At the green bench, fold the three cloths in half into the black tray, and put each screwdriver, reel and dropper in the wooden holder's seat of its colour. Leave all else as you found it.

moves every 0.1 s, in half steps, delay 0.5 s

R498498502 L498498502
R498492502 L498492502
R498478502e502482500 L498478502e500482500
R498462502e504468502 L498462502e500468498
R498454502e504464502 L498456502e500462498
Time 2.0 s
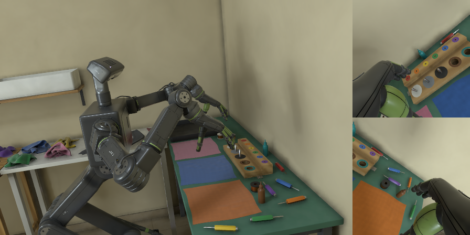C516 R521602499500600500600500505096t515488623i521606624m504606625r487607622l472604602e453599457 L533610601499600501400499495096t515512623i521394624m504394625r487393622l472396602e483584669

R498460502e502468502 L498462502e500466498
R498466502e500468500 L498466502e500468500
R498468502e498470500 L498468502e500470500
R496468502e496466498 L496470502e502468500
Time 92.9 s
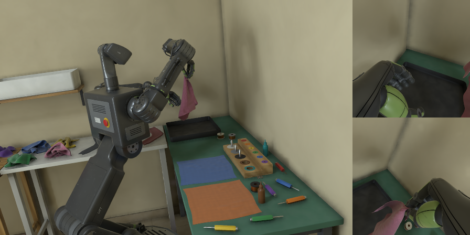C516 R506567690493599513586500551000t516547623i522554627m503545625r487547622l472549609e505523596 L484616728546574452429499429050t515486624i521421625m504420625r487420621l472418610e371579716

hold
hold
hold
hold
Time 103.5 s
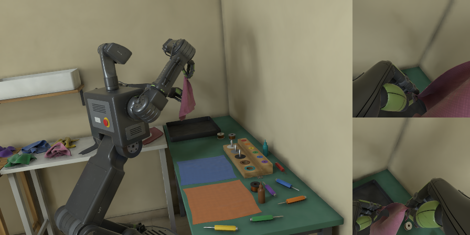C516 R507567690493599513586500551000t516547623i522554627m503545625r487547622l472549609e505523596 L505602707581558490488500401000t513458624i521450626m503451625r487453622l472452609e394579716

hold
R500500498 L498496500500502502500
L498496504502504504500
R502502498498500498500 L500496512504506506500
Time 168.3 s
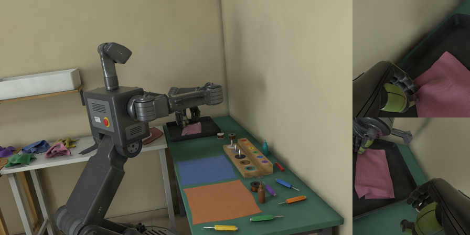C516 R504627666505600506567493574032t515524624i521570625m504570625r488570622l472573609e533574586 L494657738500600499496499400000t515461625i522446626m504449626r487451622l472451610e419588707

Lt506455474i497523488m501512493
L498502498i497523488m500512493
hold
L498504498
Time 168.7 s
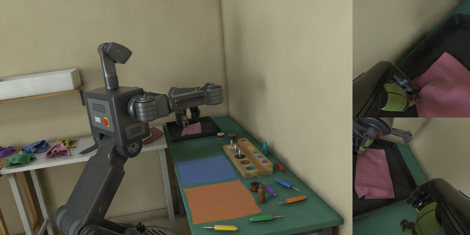C516 R504627666505600505567493574032t515524624i521570625m504570625r488570622l472573609e533574586 L494657738500600499496499400000t515461626i521448626m504450626r487453622l472452610e419588707

hold
Lt508460476
hold
hold
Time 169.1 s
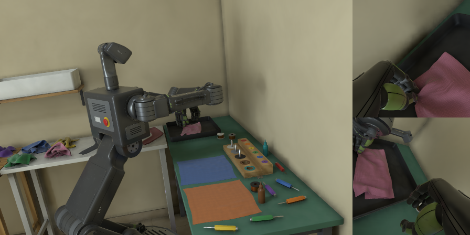C516 R504627666505600505567493574032t515524624i521570625m504570625r488570622l472573609e533574586 L494657738500600499496499400000t514457624i522448626m505451626r487453622l472452610e419588707

hold
L498502496
hold
L498504498
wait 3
L498502498
L498498498
L500492498
L502486500
L506478500
L508474500500502500500
L510474500
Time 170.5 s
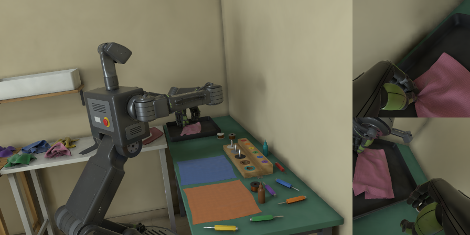C516 R504627666505600505567493574032t515524624i521570625m504570625r488570622l472573609e533574586 L494657738500600499496499400000t512456624i522449625m503451626r487453622l472452610e419588707

L514474500500502500500
L518472502500504500500
L522472502502506500500
L526472502502506500500
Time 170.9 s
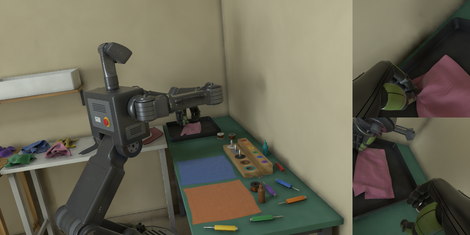C516 R504627666505600505567493574032t515524624i521570625m504570625r488570622l472573609e533574586 L495654738500600499496499400000t512456624i522449625m503450626r487453622l472452610e420586707

L526470502500504500500
L526470502500504500500
L528472500502506500500
L530474500502506500500
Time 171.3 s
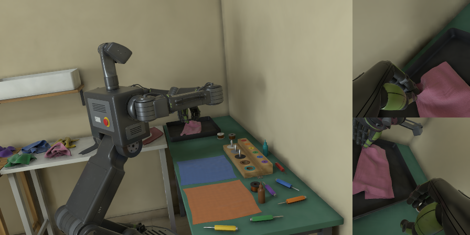C516 R504627666505600505567493574032t515524624i521570625m504570625r488570622l472573609e533574586 L499649739500600499493499400000t512456624i522449625m503450626r487453622l472452610e422585706

L528476502500506500500
L530480502500506500500
L532484502502506498500
L534484500502508498500
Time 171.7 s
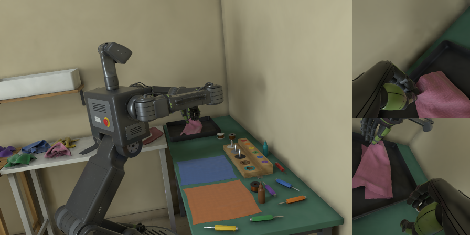C516 R504627666505600505567493574032t515524624i521570625m504570625r488570622l472573609e533574586 L505643740499600499490499401000t512456624i522449625m503450626r487453622l472452610e426582703

L534486500500508500500
L530488500500506500500
L524490500500504500500
L516492500
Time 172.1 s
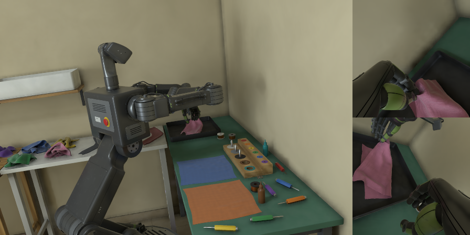C516 R504627666505600505567493574032t515524624i521570625m504570625r488570622l472573609e533574586 L512639740499600500485500401000t512455624i522449625m503450626r487453622l472452610e433581699

L508494498502502500500
hold
L496496500
hold
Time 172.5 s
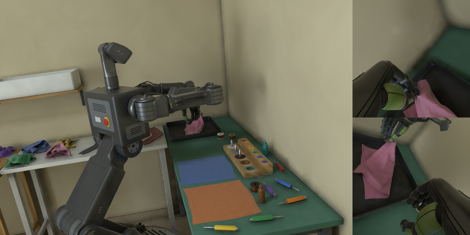C516 R505627666505600505567493574032t515524624i521570625m504570625r488570622l472573609e533574586 L520636741500600500480500402000t512455624i522449625m503450626r487453622l472452610e441580691

hold
hold
hold
R494500506500498500500t500504500i500496500m500495500r500495500l500495500
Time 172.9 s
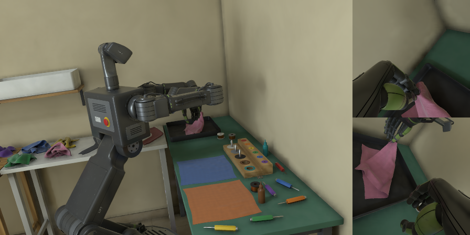C516 R504627666505600506567493574032t515524624i521570625m504570625r488570622l472573609e533574586 L522635741499600500479500402000t512455624i522449625m503450626r487453622l472452610e447581683

R492504516498496498500
R486508532498492492500t500501500i500499500m500499500
R480514546496488490500t501509498i500496499m500498499
R475518560496486488500t500502500i500498500m500499500
R473520568496484486500t501508498i500496499m500497499
R473520568494484486500t500497501i500502501m500501500
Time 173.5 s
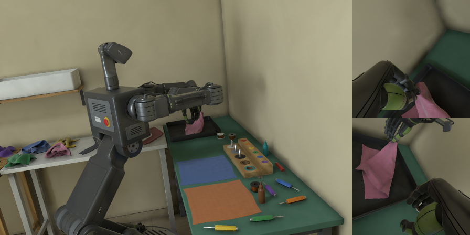C516 R504627667505600506567493574030t515524624i521569625m504569625r488569622l472572609e533574586 L522635741500600500479500402000t512455624i522449625m503450626r487453622l472452610e447581683

R473520566494484486500i500501501m499500500
R475520564496484486500
R477520562496486488500
R481522560496486488500
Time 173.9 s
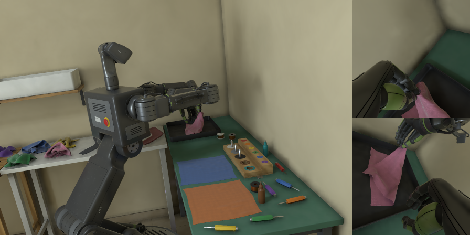C516 R501631677511599503560491580019t516531623i521565625m504566625r488566622l472568609e529575596 L522636741500600500479500402000t512455624i522449625m503450626r487453622l472452610e447581683

R483524556498486488500e458526538
R485524552498486490500e460542532
R487526550498488490500e458552528
R486528546498490490500e456550524
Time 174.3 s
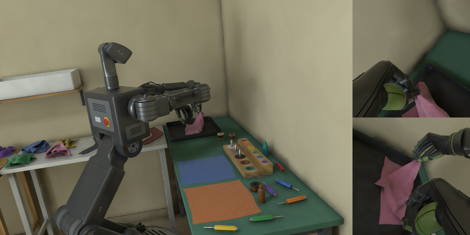C516 R495636692521598500549490587022t515529624i521566626m504565625r488565622l472568609e519576610 L522636741500600500479500402000t512455624i522449625m503450626r487453622l472452610e447581683

R488528542498490492500e456534524
R492526532498492494500e462518522
R494528524500494496500e468516518
R496526514500496498500e478520508
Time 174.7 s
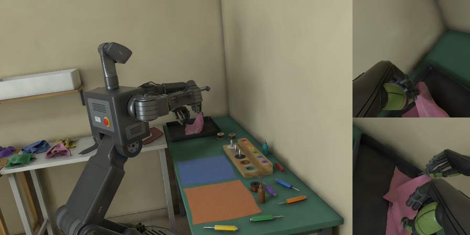C516 R492642705529596500538489592022t515528624i521565626m503565625r488565622l472568609e509582619 L522636742500600500479500402000t512455624i522449625m503450626r487453622l472452610e447581683

R498522508
R500514504
R498508500
R500502498
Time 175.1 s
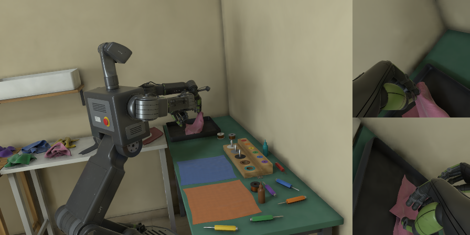C516 R490649715534594499531490595022t515528624i521565626m503565625r488565622l472568609e500589625 L522636742500600500479500402000t512455624i522449625m503450626r487453622l472452610e447581683

hold
hold
hold
hold
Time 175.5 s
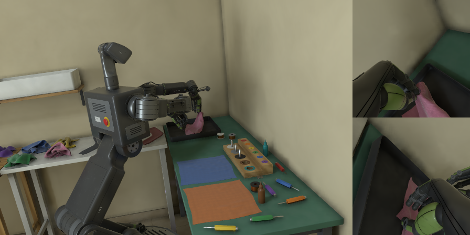C516 R489654717535594499529490595022t515528624i521565626m503565625r488565622l472568609e496592626 L522636742500600500479500402000t512455624i522449625m503450626r487453622l472452610e447581683

hold
R500496496
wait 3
R500502496
R498508496
R498514496
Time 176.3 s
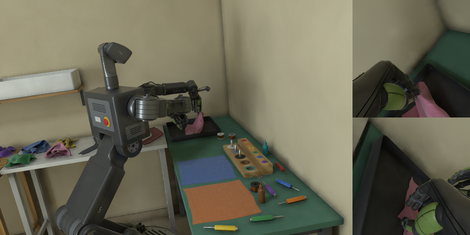C516 R489655717535594500529489595022t515528624i521565626m503565625r488565622l472568609e496593626 L522636742500600500479500402000t512455624i522449625m503450626r487453622l472452610e447581683

R498514498
R500510498
R500506498
hold
R502502496
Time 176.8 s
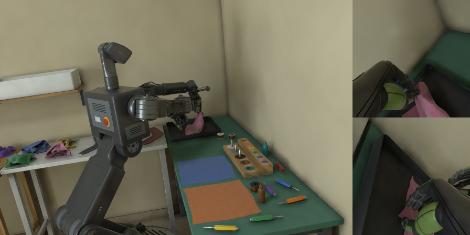C516 R489656717535594500529489595022t515528624i521565626m503565625r488565622l472568609e496593626 L522636742500600500479500402000t512455624i522449625m503450626r487453622l472452610e447581683

hold
hold
hold
hold
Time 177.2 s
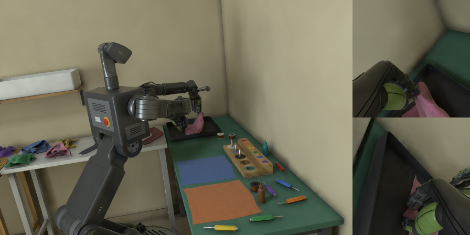C516 R489658717535594500529489595022t515528624i521565626m503565625r488565622l472568609e495594626 L522635742500600500479500402000t512455624i522449625m503450626r487453622l472452610e447581683

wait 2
Rt500504500i500494499m501496500r500494500l500495500
hold
Rt500504500i500495500m500496500r500494500l500495500
Rt501504500i500496500m500496500r500494500l500496500
Ri500496500m500496500r500494500l500496500
Rt501504500i500495500m500495500r500494500l500496500
Rt501504500i500496500m500495500r500495499l500496500
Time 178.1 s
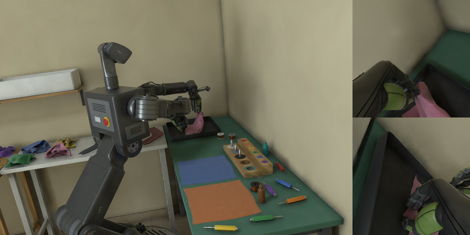C516 R489658717535594499529490595017t514530624i521562625m504563625r488562622l472566609e495595626 L522636741500600500479500402000t512455624i522449625m503450626r487453622l472452610e447581683

Rt501504500i500495500m500495500l500496500
Rt501504500i500495500m500495500r500495500l500495500
R500500498t501504500i500495499m500495500l500495500
R500502498t500504500i500495498m500495500l501495500
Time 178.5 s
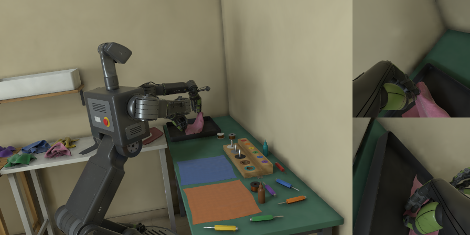C516 R489659717535594499529490595008t514534624i521557625m504558625r488555622l472560609e495595626 L522636741500600500479500402000t512455624i522449625m503450626r487453622l472452610e447581683

R500502496t500505500i500496499m500496500l501495500
Rt500506500i500496499
Rt501506500
Rt501505499i500498499
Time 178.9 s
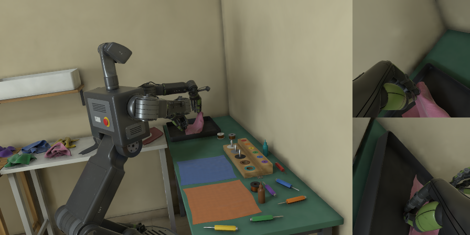C516 R490659717535594500529489595000t515539624i521551626m504551625r488549622l472554609e495595626 L522636742500600500479500402000t512455624i522449625m503450626r487453622l472452610e447581683

Rt503518493i499489496m501494497
Rt505535483i497480490m501489494 L498498496
Rt506544475i496474486m501487492
R498502496500500500500t506542476
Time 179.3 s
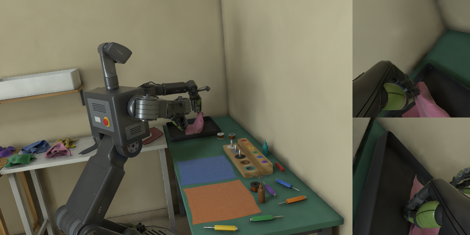C516 R490659717535594500529489595000t514541625i521551626m504548626r488547622l473549609e495595626 L522635741500600500479500402000t512455624i522449625m503450626r487453622l472452610e447581683

hold
Rt507538477
Ri496475487
hold
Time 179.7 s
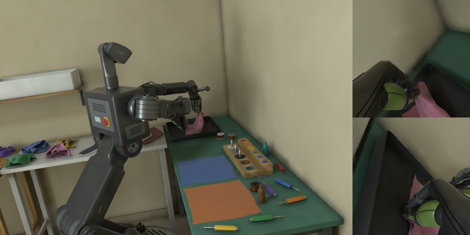C516 R490659717535594500529489595000t515545624i522550626m506548626r488547622l473549609e495595626 L522636741500600500479500402000t512455624i522449625m503450626r487453622l472452610e448581683

hold
hold
hold
hold
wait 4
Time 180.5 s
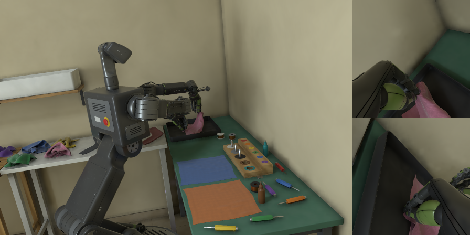C516 R490659717535594500529489595000t514548624i522550626m504548626r488547622l473549609e495595626 L522636741500600500479500402000t512455624i522449625m503450626r487453622l472452610e448581683

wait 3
R500500498
R498498498e498510496
R498494496e498512500
R496488494e500508500
R496482494500500498500
R496480494
R496480494
R498482492
R500484490498500500500t501495501i499500500m500502500r500504500l500504500
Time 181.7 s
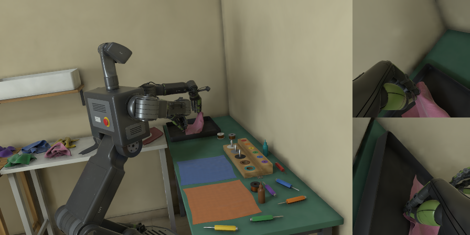C516 R489658717535594500530489595000t514548624i522550626m504548626r488547622l473549609e495596626 L522636742500600500479500402000t512455624i522449625m503450626r487453622l472452610e448581683

R500484488t501494500i500501500m499503500
R500484486t500495500
R500486486t500499499m499501500
R500486488t501502499
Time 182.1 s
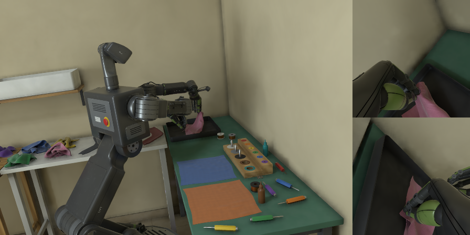C516 R489654716536593500529489595000t514548624i522550626m504548626r488547622l473549609e497595625 L522636742500600500479500402000t512455624i522449625m503450626r487453622l472452610e448581683

R500488488i501502501
R502492490t501503499i501502501
R500494494t501503499i500501500m501499499
Rt501503499
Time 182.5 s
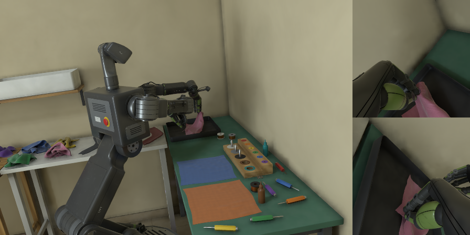C516 R489651714536593499529490595000t513541624i522549625m503551626r488551622l473552609e499593624 L522636742500600500479500402000t512455624i522449625m503450626r487453622l472452610e448581683

Rt501505498i500498499m501498499
Rt501505499
Rt501504499
R500498498
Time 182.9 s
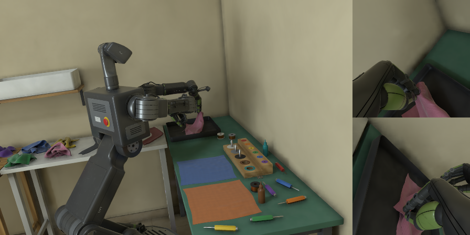C516 R489649712536593499529490595000t513542624i522551626m503551626r488551622l473553609e501592623 L522636742500600500479500402000t512455624i522449625m503450626r487453622l472452610e448581683

R502498502502502502500t501499500i500502501m500502500r499504500l499504501 L494498496
R502500506504504506500t501490500i501510501m500508499r499511500l499509501 L492500496500502500500
R506502514508508514500t501484500i499515500m500513500r500516500l500512500 L486502496500504500500
R508504520510512518500t500486500m500513500r500511500l500508499 L482504494500504500500
R510506524510514522500i499508499r500506500l501507499 L478508494500504500500
R510508526512514522500i499503500m500503500l500505500 L478508492498506500500
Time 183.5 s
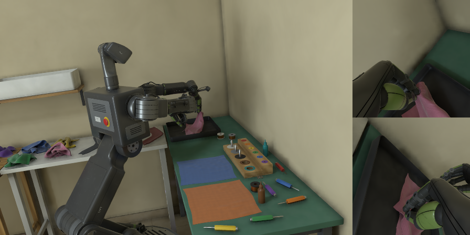C516 R489649712536593499529490595000t513543624i523551625m504551626r488551622l473553609e501592623 L522636742500600500479500402000t512455624i522449625m503450626r487453622l472452610e448581683

R512512522510512520500t501499501i499501500 L478508494500506500500
R508512516508510516500l500502500 L480508494500506500500
R504514508506506510500 L482506494
R502514504504504504500 L484504494500504500500
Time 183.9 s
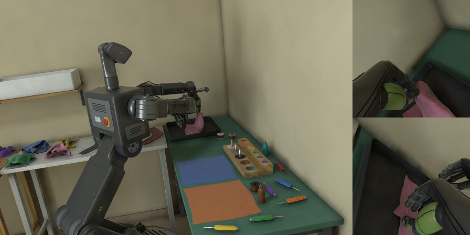C516 R490650715527596501536488593019t514530624i522564626m504564625r487566622l472564609e500593623 L520637741499600500477500403000t512455624i522449625m503450626r487453622l472452610e442581690

R502510500 L490502494500504500500
R500504498502500500500 L494500496
hold
hold
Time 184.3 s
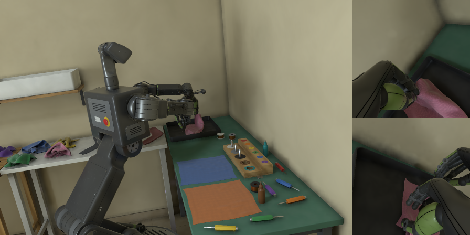C516 R492654721513599506547489588026t515526624i521567626m504567625r487568622l472569609e498596624 L515639740499600500472500404000t512455624i522449625m503450626r487453622l472452610e434581697

hold
R500502496
R500506498
R502506498
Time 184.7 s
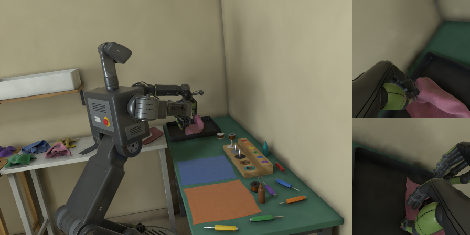C516 R492656722511599508548488587025t515526625i521567626m504567625r487568622l472569609e497598624 L513641740499600500470500405000t512455624i522450625m503450626r487453622l472452610e431581700

R500502498
R500500496
R500502496
hold
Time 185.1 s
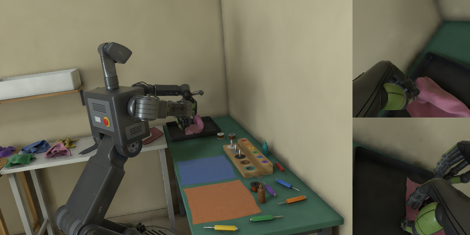C516 R492657722511599508548488587025t515526625i521567626m504567625r487568622l472569609e497598624 L513641740499600500470500404000t512455624i522450625m503450626r487453622l472452610e431581700

hold
hold
hold
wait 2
R500500496
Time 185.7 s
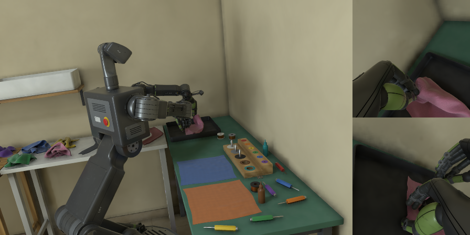C516 R492658722511599508548488587025t515527624i521567626m504567625r487568622l472569609e496598624 L513640740499600500470500404000t512455624i522450625m503450626r487453622l472452610e431581700

R498500494500502500500
R496502490500506500500
R494502484502510500500
R492500476502514500500t501497500
R490502474500516500500
R490502474500516500500t500495501
R490502472500516500500
R490502472500518500500t500494502
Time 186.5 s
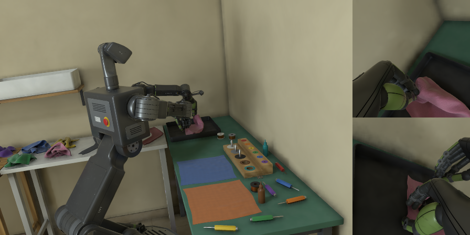C516 R492658721511599507551488585023t515529624i521567626m504567625r487568622l472569609e496599624 L513641740499600500470499404000t512455624i522450625m503450626r487453622l472452610e431581700

R488504474500518500500t500493501
R488504472500516500500
R488504472500516500500t500492501
R490504474500516500500t499492502
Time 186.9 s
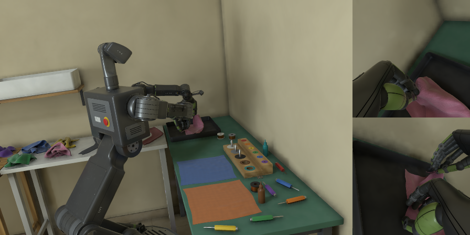C516 R490658716512599506560488579022t515530624i521567626m504567625r487568622l472569609e497600623 L513641740499600500470500404000t512455624i522450625m503450626r487453622l472452610e431581700

R490504476500516500500t499492502
R492504480500512500500t499491502
R494504484500506500500
R496504488500504500500
